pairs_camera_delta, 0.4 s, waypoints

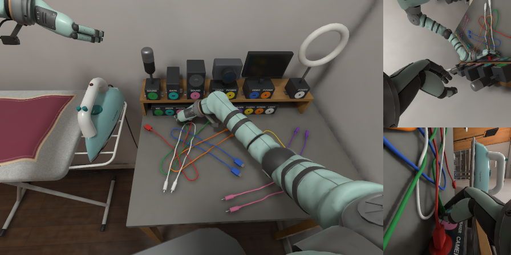R -49 -37 781, -30 8 95, -92 24 -31, 1, tips 11 29 105, 13 48 106, 5 37 58. L -244 -232 457, 43 -23 87, -85 -44 31, 20, tips 13 -23 105, 18 -55 105, 4 -56 105. Base. Head -19 46. Camera 606, 3 -61 -79

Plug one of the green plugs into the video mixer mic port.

R: position x=+2 y=-2 z=-39 rotation rx=+0.0 ry=+0.1 rz=-0.1 grip=-1 thumb thumb_x=+2 thumb_y=+10 thumb_z=-3 index index_x=+2 index_y=-12 index_z=-4 middle middle_x=+0 middle_y=+0 middle_z=-3 | L: position x=+0 y=+0 z=+0 grip=+1 thumb thumb_x=+0 thumb_y=+0 thumb_z=+0 index index_x=+0 index_y=+0 index_z=+0 | base forward=+0 left=+0 turn_left=+0.0
